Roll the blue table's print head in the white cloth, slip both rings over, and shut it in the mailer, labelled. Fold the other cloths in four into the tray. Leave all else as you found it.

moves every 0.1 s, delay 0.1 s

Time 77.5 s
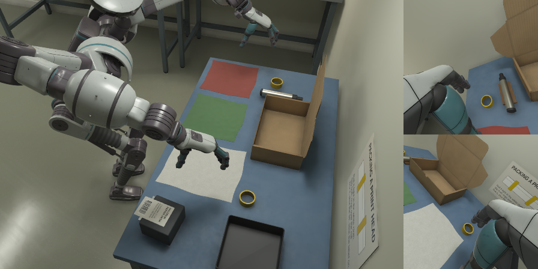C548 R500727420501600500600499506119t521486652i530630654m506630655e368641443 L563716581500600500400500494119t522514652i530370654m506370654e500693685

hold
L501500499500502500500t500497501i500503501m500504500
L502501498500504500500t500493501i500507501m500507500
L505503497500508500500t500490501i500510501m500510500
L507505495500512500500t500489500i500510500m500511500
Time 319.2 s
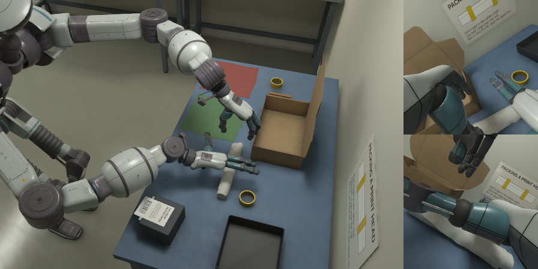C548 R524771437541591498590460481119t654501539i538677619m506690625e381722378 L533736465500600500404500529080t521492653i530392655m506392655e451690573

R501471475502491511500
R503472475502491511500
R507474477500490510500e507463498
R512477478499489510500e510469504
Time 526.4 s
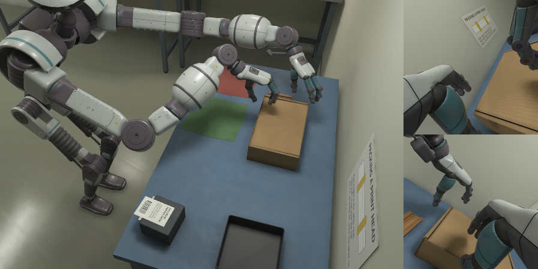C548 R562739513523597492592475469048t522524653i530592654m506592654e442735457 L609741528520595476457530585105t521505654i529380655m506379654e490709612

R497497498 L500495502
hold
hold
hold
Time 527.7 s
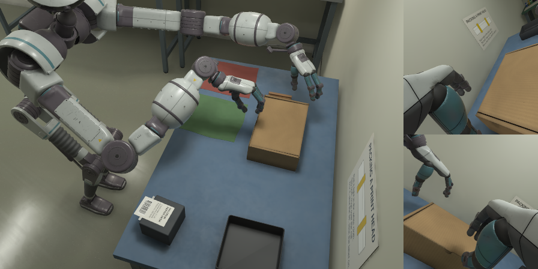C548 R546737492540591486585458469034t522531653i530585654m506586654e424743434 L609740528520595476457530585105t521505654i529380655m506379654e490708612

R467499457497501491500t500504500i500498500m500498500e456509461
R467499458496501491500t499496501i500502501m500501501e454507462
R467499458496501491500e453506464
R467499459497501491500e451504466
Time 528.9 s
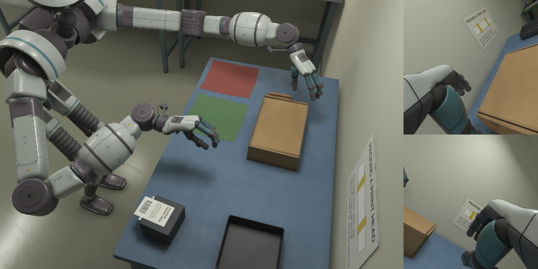C548 R503736445570566472561424476035t521530653i530585655m506586655e358743396 L609740528520595476457530585105t521505654i529380655m506379654e490708612

R458504467497501491500e437476483
R459505467497501490500e439471485
R459505466496501490500
R459505466496501491500
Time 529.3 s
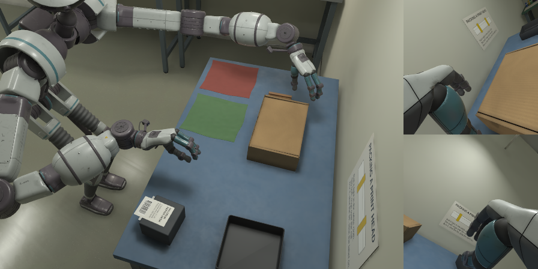C548 R486737432578554468550416480035t521530653i530585655m506586655e334731390 L609740528520595476457530585105t521505654i529380655m506379654e490708612

R459505467496501491500
R459505469496501491500
R458507472496501491500
R457509475497501491500
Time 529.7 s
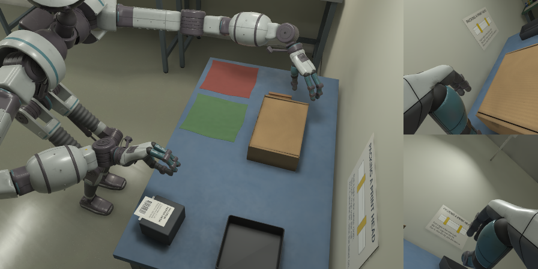C548 R470738419584542465538409484035t521530653i530585655m506586655e316711387 L609740528520595476457530585105t521505654i529380655m506379654e490708612

R457510478497501491500
R456511481497502492500
R456512482497502492500
R457513483497502492500
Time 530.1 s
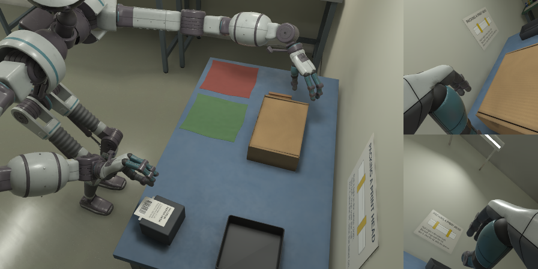C548 R452742412588530463527405488035t521530653i530585655m506586655e311693387 L609740528520595476457530585105t521505654i529380655m506379654e490708612

R462516484497502492500
R469519485497502492500
R479523487497502493500
R486526489497501494500
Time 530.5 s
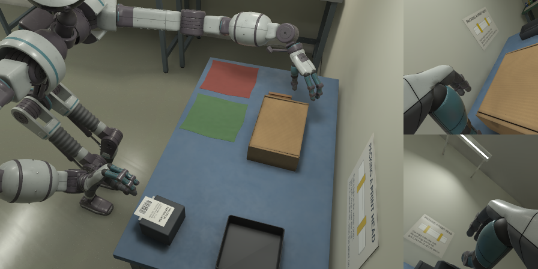C548 R439748407590519461517402492035t521530653i530585655m506586655e311690387 L609740528520595476457530585105t521505654i529380655m506379654e490708612

R491527492497501495500
R493526494498501495500
R496520496499501496500
R498514497
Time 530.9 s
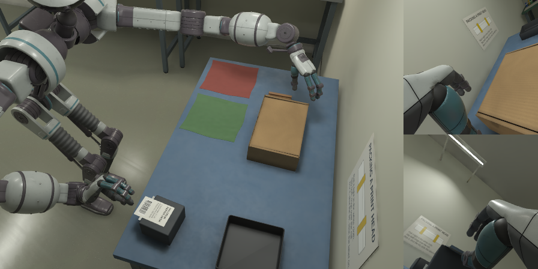C548 R436757404591511460510401495035t521530653i530585655m506586655e310702388 L609740528520595476457530585105t521505654i529380655m506379654e490708612

R499506498
R499502500500500500500
R500500500
hold
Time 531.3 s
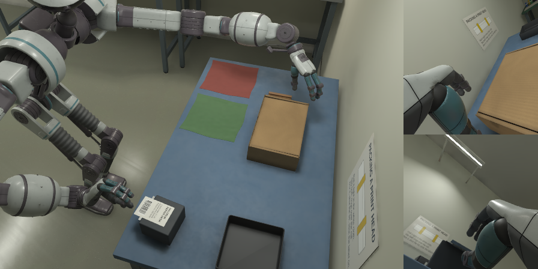C548 R436759404591511460510401496035t521530653i530585655m506586655e310704388 L609740528520595476457530585105t521505654i529380655m506379654e490708612

hold
hold
R502500499
R505499498499500499500
R509499496
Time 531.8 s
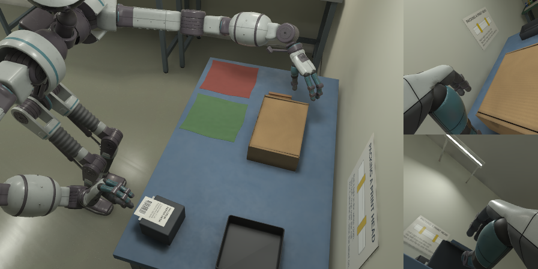C548 R437759403591510460509401496035t521530653i530585655m506586655e310704388 L609740528520595476457530585105t521505654i529380655m506379654e490708612

R512499494
R515498492500500499500
R516498492
R516498493499500498500
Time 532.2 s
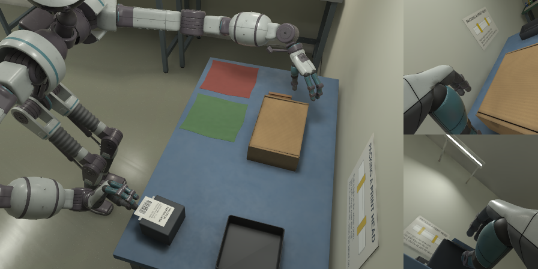C548 R443758400591509460508400496035t521530653i530585655m506586655e311709388 L609740528520595476457530585105t521505654i529380655m506379654e490708612

R514499494
R511499495
R507499496
hold
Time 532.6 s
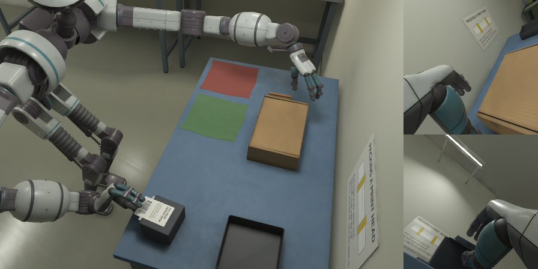C548 R447758398591507460507400497035t521530653i530585655m506586655e311712389 L609740528520595476457530585105t521505654i529380655m506379654e490708612

hold
R500500500
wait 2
Rt500503500i500496500m500496500
Rt500505500i500495500m500494500
Ri500494500
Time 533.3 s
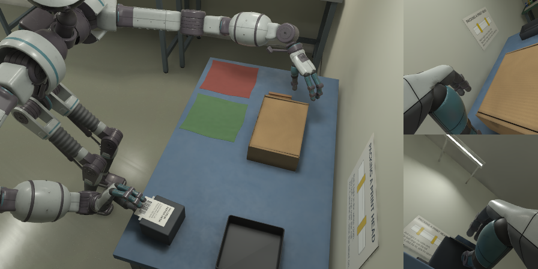C548 R448758398591507460507400497031t521531653i530583655m506584655e312712389 L609740528520595476457530585105t521505654i529380655m506379654e490708612

Rt500504500i500494500m500494500
Rt500503500i500494500m500494500
Rt500503500i500494500m500494500
Rt500504500i500494500m500494500
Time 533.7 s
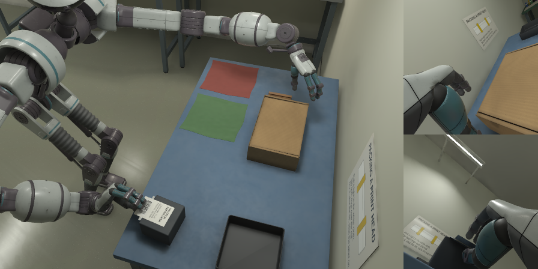C548 R448758398591507460507400497019t521536653i530576655m506576655e312712389 L609740528520595476457530585105t521505654i529380655m506379654e490708612

Rt500504500i500494500m500494500
Rt500504500i500494499m500494499
Rt500504500i500494499m500494499
Rt500504500i500495500m500495500
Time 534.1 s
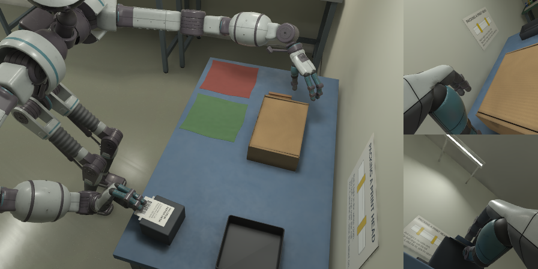C548 R448758398591507460507400497007t522541653i530568654m506569654e312712389 L609740528520595476457530585105t521505654i529380655m506379654e490708612

Rt500504500i500501500m500501500
Rt500505500m500501500
Rt500505500
Rt500505500
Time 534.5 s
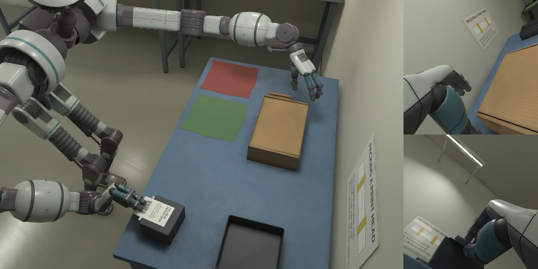C548 R447758398591507460507400497002t522546653i530568654m506568655e312712389 L609740528520595476457530585105t521505654i529380655m506379654e490708612

Rt500505500
Rt500503499i500498499m500498499
Rt501508497i500494498m500496498
Rt501513494i500490496m501493497
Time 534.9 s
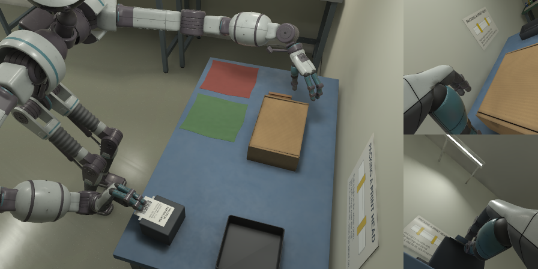C548 R447758398591507460507400497000t522550653i530568654m506568655e312712389 L609740528520595476457530585105t521505654i529380655m506379654e490708612

Rt501513495
Rt501513495
hold
R500499501
R500498501
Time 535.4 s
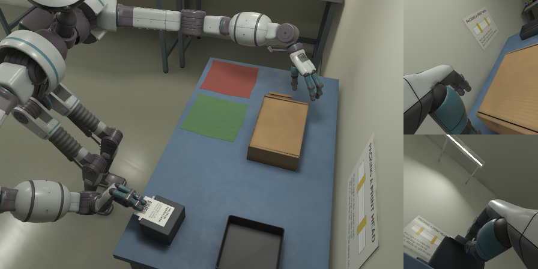C548 R448758398591507460507400497000t522551652i530567653m506567654e312712389 L609740528520595476457530585105t521505654i529380655m506379654e490708612

R499496500
R499495500
R499493501501500501500
R499493501
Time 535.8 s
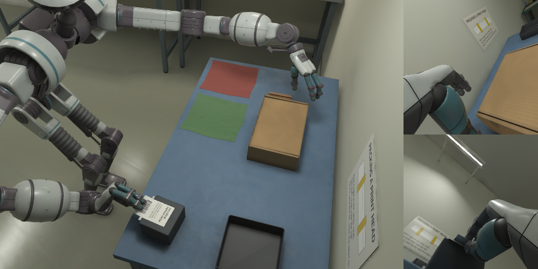C548 R448756398591508460507400497000t522551652i530567653m506567654e311710388 L610740528520595476457530585105t521505654i529380655m506379654e490708612

R499492501
R499493500500500501500
R500493500
R501493500
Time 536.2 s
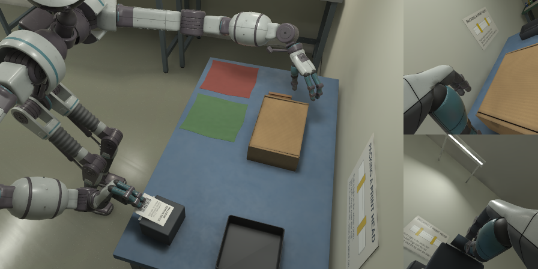C548 R447753398591509460508400496000t522551652i530567653m506567654e311707388 L609740528520595476457530585105t521505654i529380655m506379654e490708612

R500493500
R500494500501500501500
R500496500
R500497500
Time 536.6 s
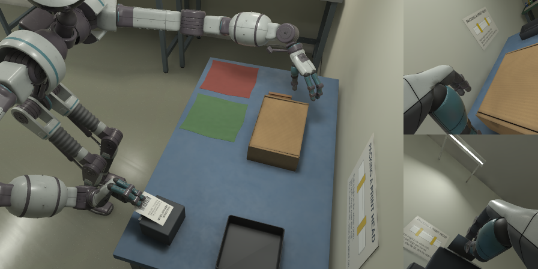C548 R448751398591510460509401495000t522551652i530567653m506567654e311704388 L609740528520595476457530585105t521505654i529380655m506379654e490708612

hold
hold
R500500500
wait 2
R501497500
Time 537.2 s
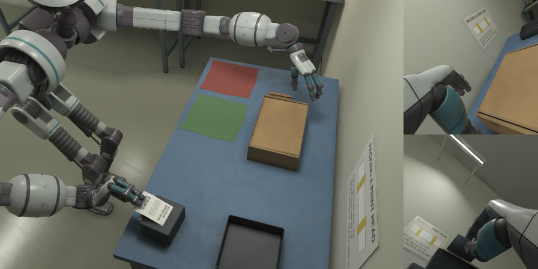C548 R447750398591510460509401496000t522551652i530567653m506567654e311703388 L609740528520595476457530585105t521505654i529380655m506379654e490708612

R501494500
R502489501500500501500
R503486502
R504481502500500501500
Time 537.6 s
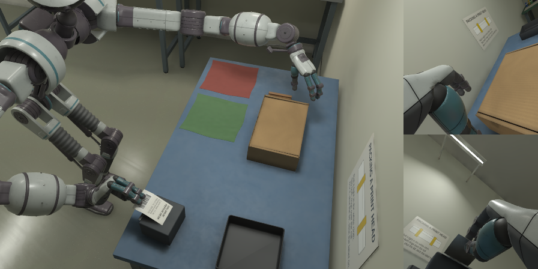C548 R448747398591511460510401495000t522551652i530567653m506567654e311700387 L609740528520595476457530585105t521505654i529380655m506379654e490708612

R505478502500500501500
R506477503501500501500
R508478505501500502500
R512480508
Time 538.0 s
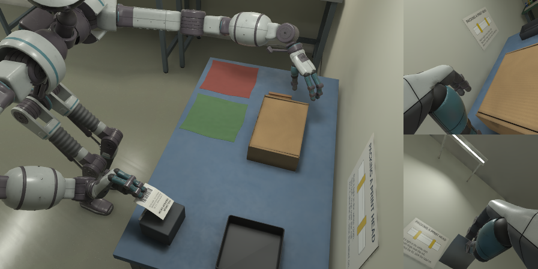C548 R451738400591513460512401494000t522551652i530567653m506567654e311694387 L609740528520595476457530585105t521505654i529380655m506379654e490708612

R517482512500500502500
R524486517501499502500
R529487521501499503500
R532489523501499503500
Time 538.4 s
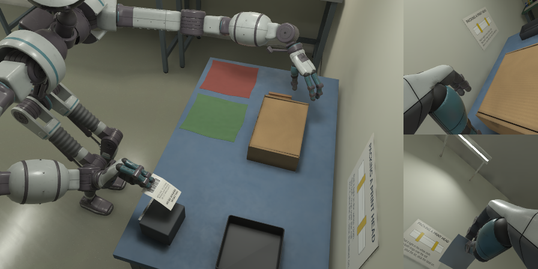C548 R460732406590517461515401494000t522551652i530567653m506567654e312700387 L609740528520595476457530585105t521505654i529380655m506379654e490708612

R533489525501499503500e514538501
R533490525502499503500e518540502
R534489526501498503500
R534491526501498503500
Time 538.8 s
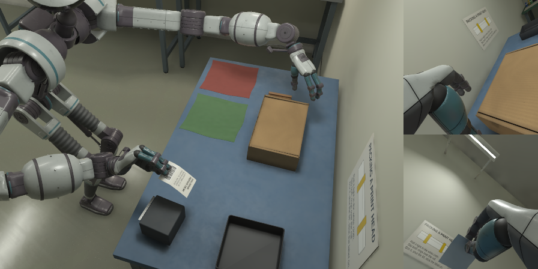C548 R473728416590522462520402492000t522551652i530567653m506567654e319716388 L609740528520595476457530585105t521505654i529380655m506379654e490708612

R534490526501499503500
R534491526502499503500
R534492527501499503500e536537509
R535494528501499502500e539534509
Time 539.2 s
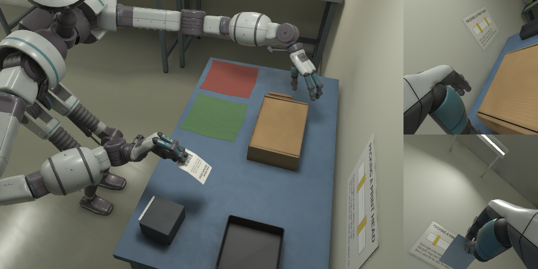C548 R487725426589526463524404490000t522551652i530567653m506567654e331733391 L609740528520595476457530585105t521505654i529380655m506379654e490708612

R535495529501499502500t502513496m500494497
R535498530501498502500
R535498531501498502500
R535500532e546527518
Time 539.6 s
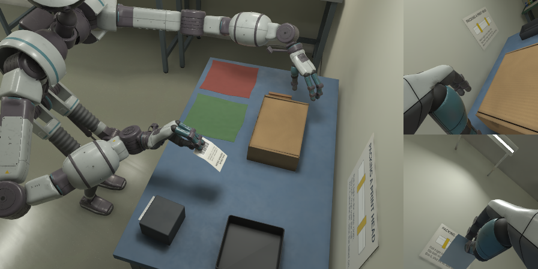C548 R501723438589529465527404489000t522551653i530567654m506567654e348746397 L609740528520595476457530585105t521505654i529380655m506379654e490708612

R535500533500499501500e547523519
R535500533500499502500e546520520
R535500533501499502500e545518522
R535500533501499502500e544516523
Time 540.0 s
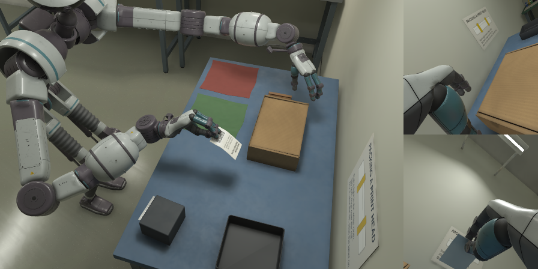C548 R515724451589532466530405489000t522551653i530567654m506567654e367755405 L609740528520595476457530585105t521505654i529380655m506379654e490708612

R535500533e543513524
R535501532501499502500e542511524
R535500532e541509525
R535500532501498502500e540507526
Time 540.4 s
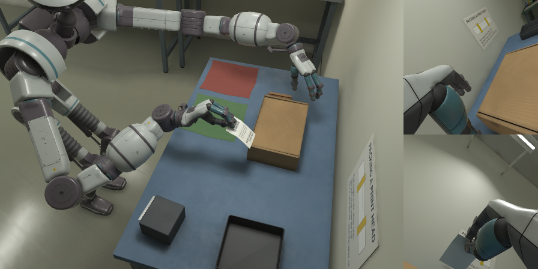C548 R529724464588534467532406488000t522551653i530567654m506567654e385760415 L609740528520595476457530585105t521505654i529380655m506379654e490708612

R535500533e539505526
R534500532500499502500e538503527
R534501531e536502527
R532502527501499501500e532501526
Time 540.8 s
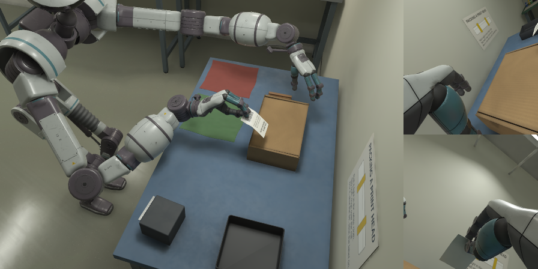C548 R543724477588536469534407488000t522551653i530567654m506567654e400761426 L609740528520595476457530585105t521505654i529380655m506379654e490708612

R530504524501499501500e528501524
R527507520501499502500e523501522
R526507517e520500520
R524509515e518500519
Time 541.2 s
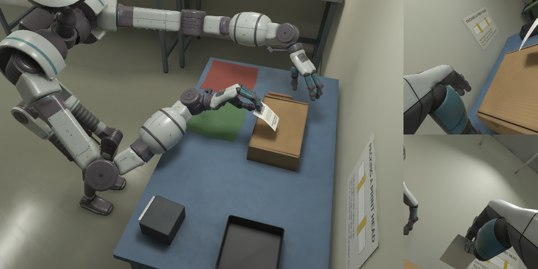C548 R555727486587538470536408487000t522551653i530567654m506567654e410761435 L609740528520595476457530585105t521505654i529380655m506379654e490708612

R523509514500499501500
R523509514
R523509513501500501500
R520509512
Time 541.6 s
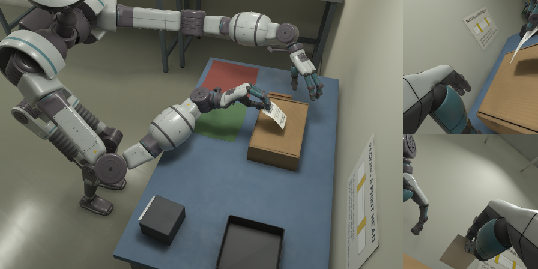C548 R564731491587540470537408487000t522551653i530567654m506567654e417762443 L609740528520595476457530585105t521505654i529380655m506379654e490708612

R517507510500500501500
R512505507e509496508
R508503505
R504501502
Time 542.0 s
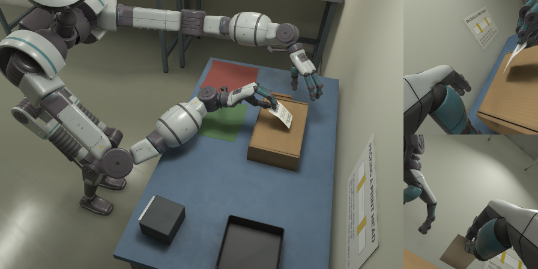C548 R570733495587540470538408487000t522551653i530567654m506567654e421761447 L609740528520595476457530585105t521505654i529380655m506379654e490708612

hold
hold
hold
R501501500
R502503500
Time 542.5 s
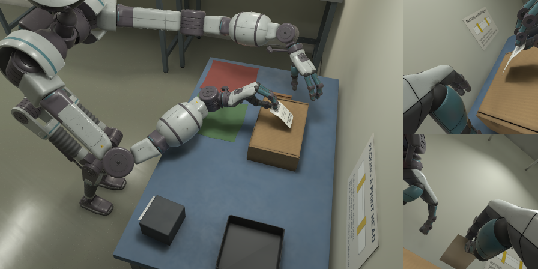C548 R570733495587540470538408487000t522551653i530567654m506567654e421761448 L609740528520595476457530585105t521505654i529380655m506379654e490708612

R504506500501500501500
R505507500
R506508501
R506510500500500501500
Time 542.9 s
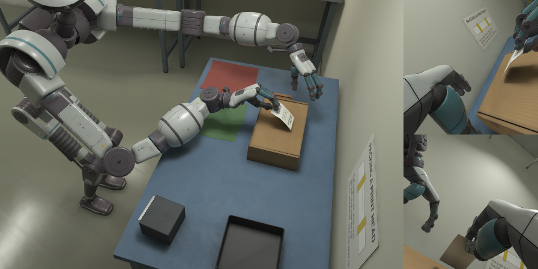C548 R572736495586541471539409486000t522551653i530567654m506567654e422761449 L609740528520595476457530585105t521505654i529380655m506379654e490708612

R504510501
R502510500500500501500
R499510501500500501500
R496510501e497502498
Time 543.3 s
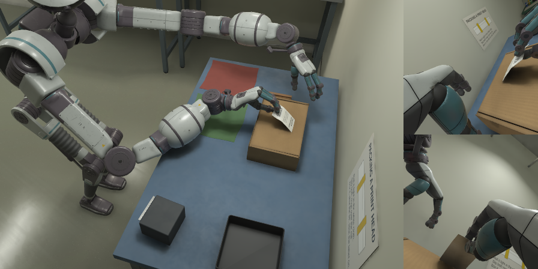C548 R573740495586543471540410486000t522551653i530567654m506567654e421763450 L609740528520595476457530585105t521505654i529380655m506379654e490708612

R494510502501500501500
R494510502501500502500
R495510502
R496509501
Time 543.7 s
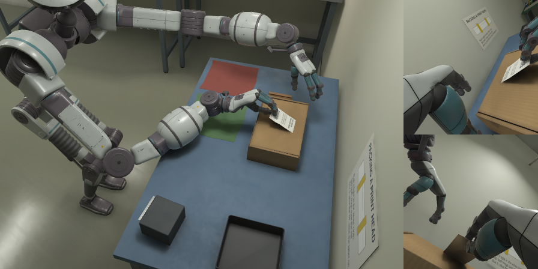C548 R571744496585544471542410486000t522551653i530567654m506567654e420764450 L609740528520595476457530585105t521505654i529380655m506379654e490708612

R497507501500500501500
R498505501
hold
hold
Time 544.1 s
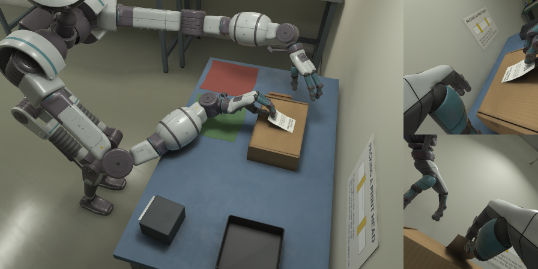C548 R570746496584545471543411486000t522551653i530567654m506567654e419765450 L609740528520595476457530585105t521505654i529380655m506379654e490708612

hold
Rt501510496i499494498m500495497
Rt500503499i500498499m500498499
R500499500501500501500t500499500i501500500m500501500
